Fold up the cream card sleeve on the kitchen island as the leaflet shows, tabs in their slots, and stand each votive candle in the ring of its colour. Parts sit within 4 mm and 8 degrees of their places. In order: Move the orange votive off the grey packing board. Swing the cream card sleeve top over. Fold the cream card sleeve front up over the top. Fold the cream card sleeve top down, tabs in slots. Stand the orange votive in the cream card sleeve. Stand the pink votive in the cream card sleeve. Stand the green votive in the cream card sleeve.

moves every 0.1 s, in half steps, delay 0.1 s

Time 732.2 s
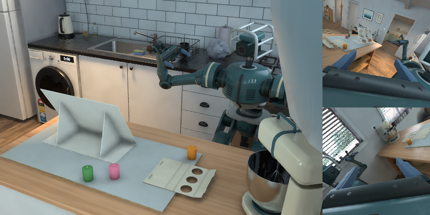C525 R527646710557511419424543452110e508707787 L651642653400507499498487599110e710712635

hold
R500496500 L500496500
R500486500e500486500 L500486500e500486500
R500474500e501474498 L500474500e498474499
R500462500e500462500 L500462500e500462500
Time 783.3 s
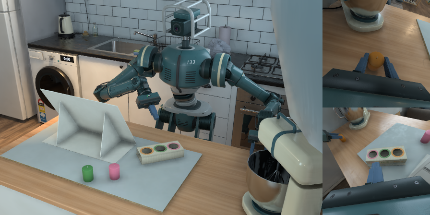C525 R494685605540557428413500451000e418687685 L601708555469558425408499538043e649688664

L492440505498502499500
L487434508498504499500
L481440510500504500500
L482450508500504500500
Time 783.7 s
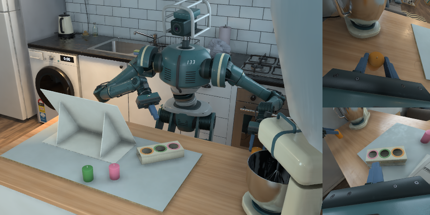C525 R494685605540557428413500451000e418687685 L600696556468557425408500539043e651684662

L485466505500504500500
L490482503
L497492501500502500500
hold
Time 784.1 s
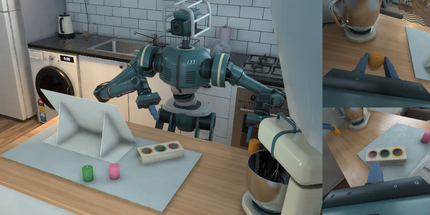C525 R494685605540557428413500451000e418687685 L597689557466558426409500542043e652681660

L500500500
hold
B500500497
B500500489
B500500476
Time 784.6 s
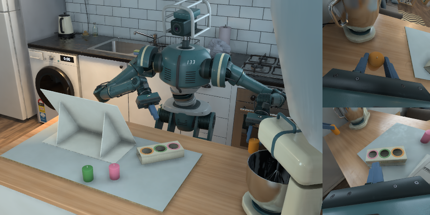C525 R494685605540557428413500451000e418687685 L596688557465558426409500543043e652681659

B500500463
B500500452
B500500443
B500500436
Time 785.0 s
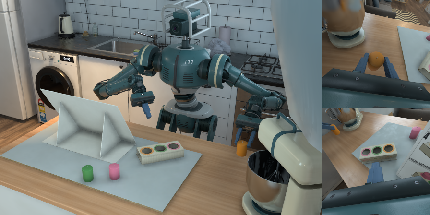C525 R483685610532557424408500461000e416687698 L579688552458558430414500552043e645681647

B500500431
B500500427
B500500426
B500500426
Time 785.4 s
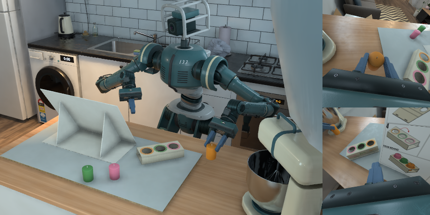C525 R462685623516557419402500481000e415687723 L545688546444558440427500568043e629681625

B500500428
B500500435
B500500443
B500500452
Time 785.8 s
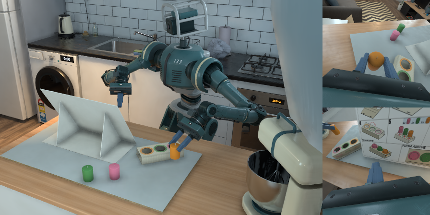C525 R444685641498557418400500503000e420687749 L508688548433558454444500583043e608680607

B500500461
B500500473
B500500486
hold
